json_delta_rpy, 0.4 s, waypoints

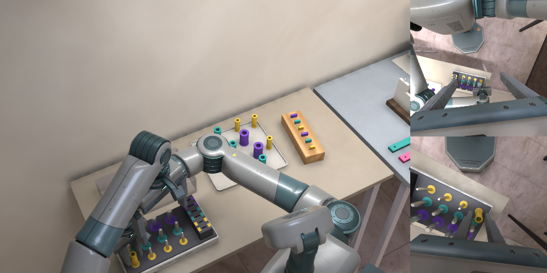R 562 129 88, 0 0 -100, 7 100 0, 36. L 369 135 488, 0 0 -100, 0 100 0, 128. Base. Camera -198 573 1550, 46 -49 -74, -76 -65 -4

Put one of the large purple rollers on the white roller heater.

{"right": {"position": {"x": 1.4, "y": -19.2, "z": 49.4}, "rotation": {"roll": 0.3, "pitch": -0.2, "yaw": -0.5}}, "left": {"position": {"x": -0.1, "y": 0.2, "z": 0.0}, "rotation": {"roll": 0.1, "pitch": 0.0, "yaw": 0.0}}, "base": {"forward": -0.1, "left": 0.0, "turn_left": 0.0}}
